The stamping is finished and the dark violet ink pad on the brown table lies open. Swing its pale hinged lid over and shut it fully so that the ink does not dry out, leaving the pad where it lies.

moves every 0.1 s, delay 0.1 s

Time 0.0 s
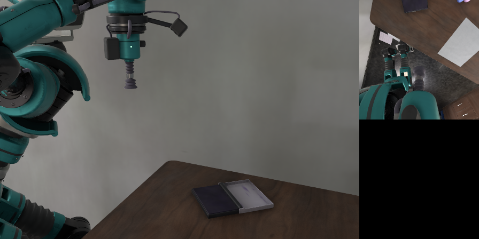C518 R477534398500600500535500406040e437513346

hold
R500497500e508506498
R499491500e522513496
R500483500e527510496
R500477500500500500500e516494499
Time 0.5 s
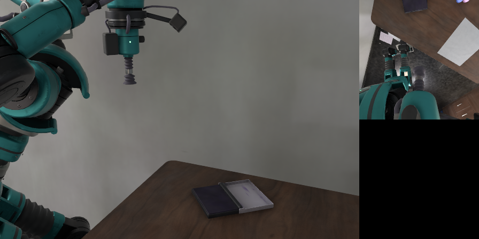C518 R477531398500600500535500406040e441516345

R500476500e503482500
R499479500e499480500
R500483500e499482500
R500484500e500484499
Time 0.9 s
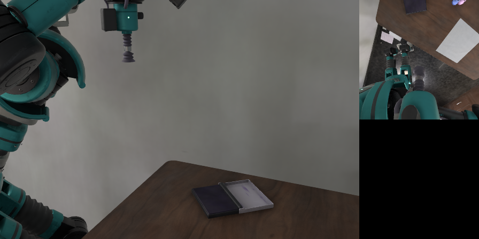C518 R476521398500600500535500406040e445510345

R500483500e501483499
R501484500e502483499
R502490501e503488499
hold
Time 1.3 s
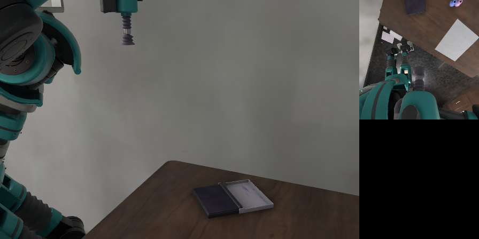C518 R477514398500600500535500406040e445502345

hold
hold
hold
R500500500
R501500500
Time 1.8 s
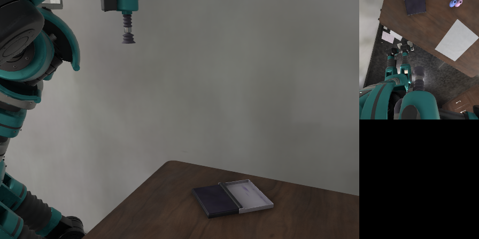C518 R477514398500600500535500406040e446501345

R506502499501503499500
R516505498503507498500e509511500
R527510498505512497500e515519500
R539517498507518496500e520526502
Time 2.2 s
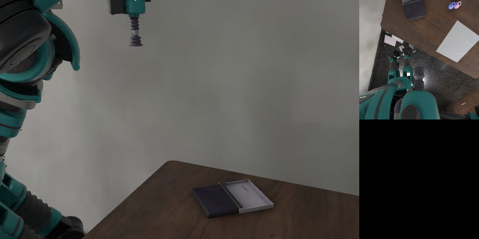C518 R482516398502600503528502404040e448504344

R548523498508523496500e525534504
R556531498508527497500e528539508
R561540500508530499500e531544514
R561549503507532501500e531548519
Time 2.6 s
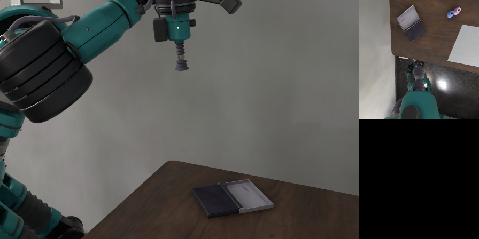C518 R500525397509599512498512401040e458518346

R559558508505534503500e530548525
R554566512503534505500e527548530
R546570517500532506500e524546534
R537571521497529506500e520542536
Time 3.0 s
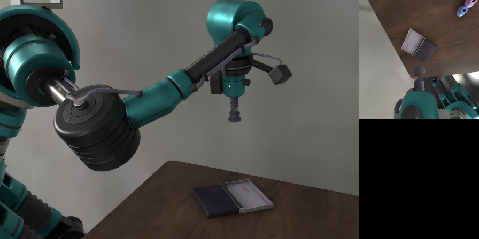C518 R528554400509599514445517418040e471539357

R527567523495525506500e515537536
R518560524495521506500e511531534
R511551523494517505500e508525530
R506540519495513503500e505519524
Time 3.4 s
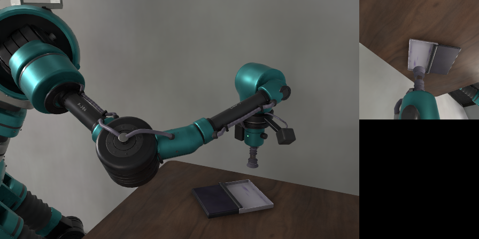C518 R538579409503600506421506440040e479555372

R503527513496508501500e502513517
R501514507498504501500
hold
hold
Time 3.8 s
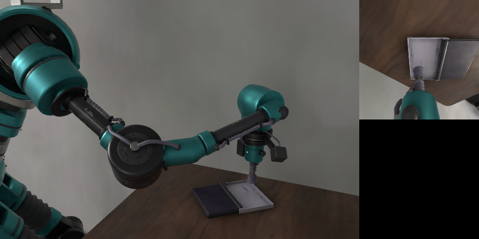C518 R540592415499600500413500451040e481561380

hold
hold
R502509499500500500460
R504518499e501498498
R505519500
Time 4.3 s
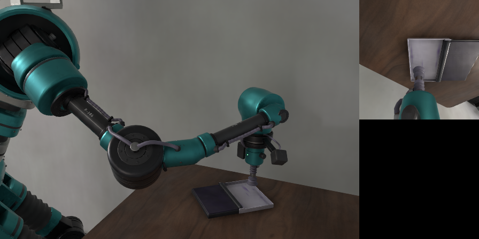C518 R541595415499600500413500451040e480561380

R505514500500500499500
R504510502
R503506501
R503504501
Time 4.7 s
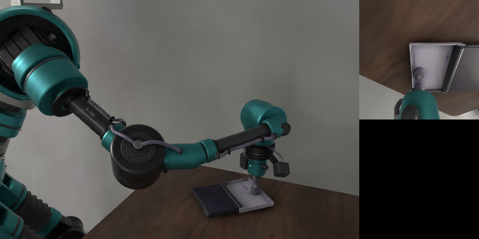C518 R543600415500600500413500451000e481561381

R501504500
R500504500
R500502500500500499500
R500497500502500493500
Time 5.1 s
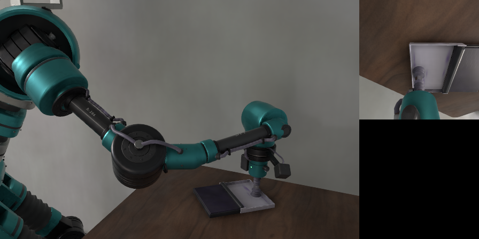C518 R543601415500600500413501451000e481561382

R500491499504500486500
R499488499505500482500
R499489500505500482500
R499490500505500483500
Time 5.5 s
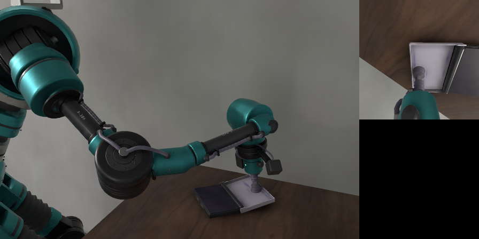C518 R543597415521598505415521451000e476562375

R498490499505500483500e480502481
R497490499505500482500e478502482
R497490499505500482500
R496491499506500483500
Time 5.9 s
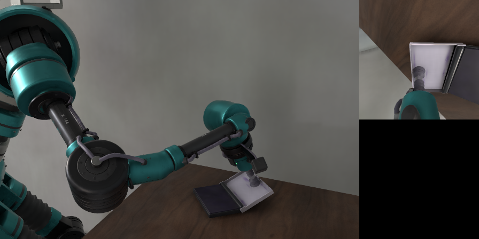C518 R542594415544589511423544454000e467563367

R495492499506500483500
R495491498505500483500
R495492498505500482500e477502488
R494492499505499482500e474509493
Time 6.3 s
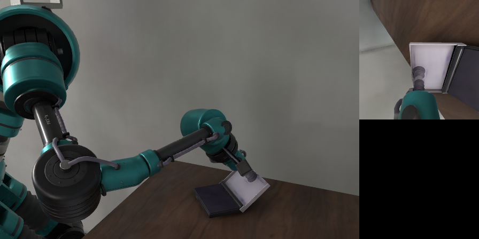C518 R540590414565574518437566458000e458562359

R493493498505500483500e473512496
R493494498505500483500
R493494498505500482500
R492494498505500482500
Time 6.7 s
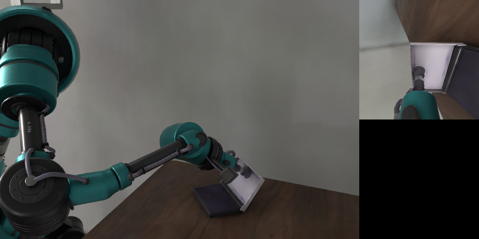C518 R537586413584549524461585464000e446566357

R492495497505500482500e467521511
R492496497505500483500e466525517
R492496498505501484500e470523518
R494498498503501489500e482513512
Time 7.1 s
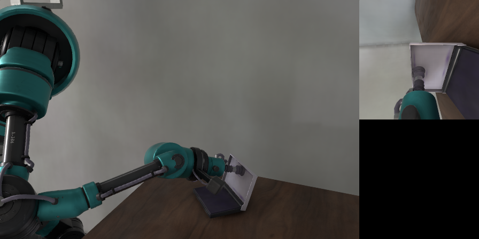C518 R533584412593524526484594471000e432574361

Re493504504
hold
hold
R500500501500500501530
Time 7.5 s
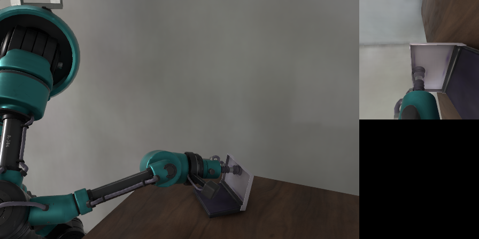C518 R532584412595517526491596472000e428577364

hold
hold
hold
hold
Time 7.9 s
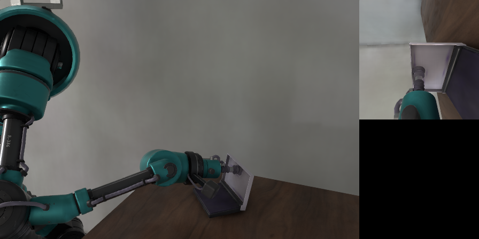C518 R532584412595518526490596472040e428577364

R495500498
R490500497e488501500
R488499496e485501502
R489500496e486500501
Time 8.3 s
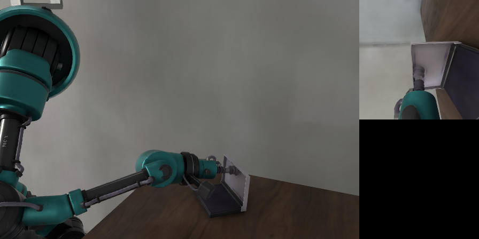C518 R529584411595518526490596472040e425577364

R492504498499500504500e492500501
R494508498497500509500e497501500
R488506496496500514500e496495494
R480502494496500515500
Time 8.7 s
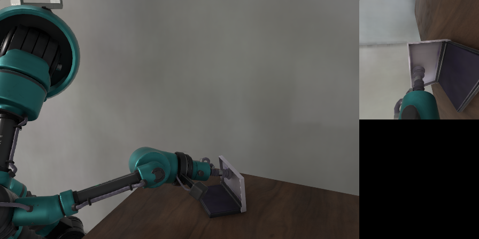C518 R526586410593527525481593470040e422578364

R485500496497500510500
R495501499
hold
R500500500
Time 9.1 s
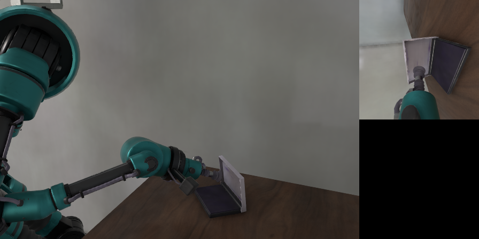C518 R521586409589539524470589467040e420575361

R500498500500500501500
R500490500498500507500
R501481500496501512500
R504477501496501514500
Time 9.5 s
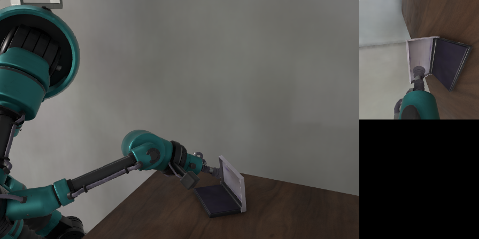C518 R521583409586545523464587465040e422574360

R508478503496500515500
R516484505496500515500
R523491506496500515500
R526499506496500515500
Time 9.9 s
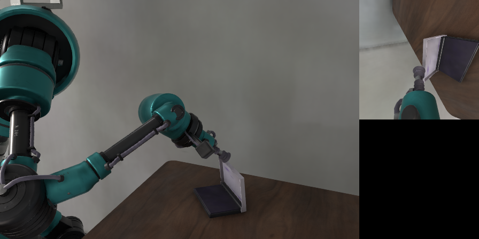C518 R526575410574564520446574461040e439568357

R525506506495500515500e543491511
R519513505496500515500
R512517504496500514500
R503517501496500514500
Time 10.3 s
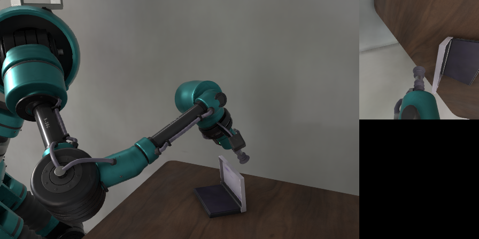C518 R535579412557581515430557457040e458563360

R494515499496500515500
R487510497496500515500
R482505495496500514500
R479502494496500515500
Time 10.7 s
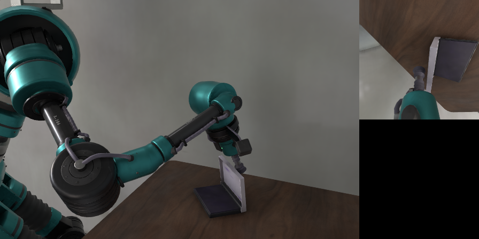C518 R532584412538592510420538454040e464562363

R477502494496499515500
R477506494496500515500
R477511493496500515500
R479515494496500515500e501493497
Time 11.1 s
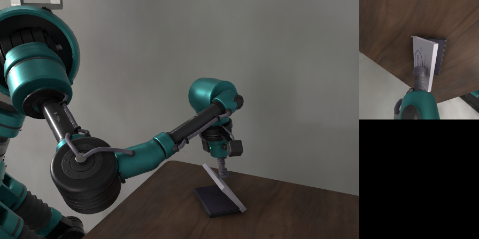C518 R522586409516599504414516452040e464560362

R482517495496500514500e502490495
R487516496497500509500e501491495
R492515497
R496515499
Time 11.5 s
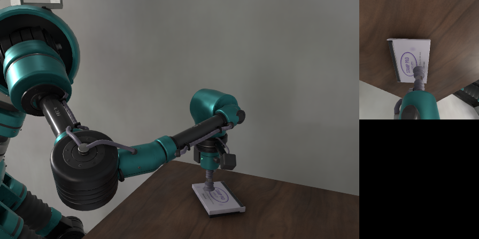C518 R515593407500600500412500452040e465557360

R499515500
R500514500
R500513500
R500513500
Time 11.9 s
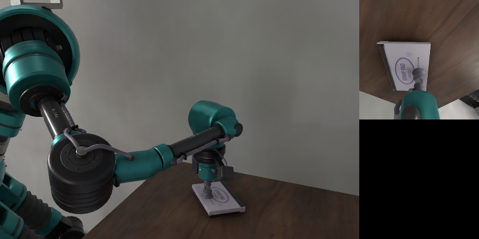C518 R514599407500600500412500452040e463558360

R500512500
R500512500
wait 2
R500496500
R500479500
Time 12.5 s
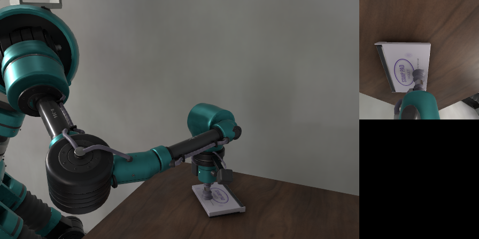C518 R514600407501600500412501452040e463558360

R499460500
R495450499e509468489
R490449497e506459484
R486455496e501460484
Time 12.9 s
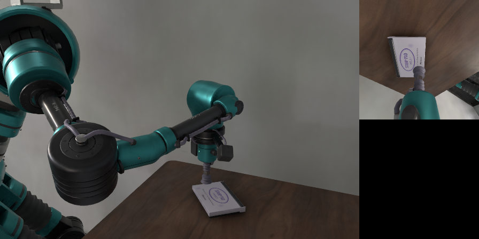C518 R513585407500600500413500452040e465550357

R490473497e499475490
R497491499
R500499500
hold
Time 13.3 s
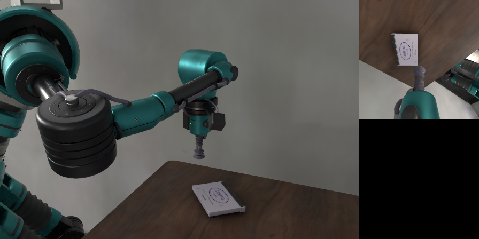C518 R509572406500600500412500452040e466539353

hold
hold
hold
hold
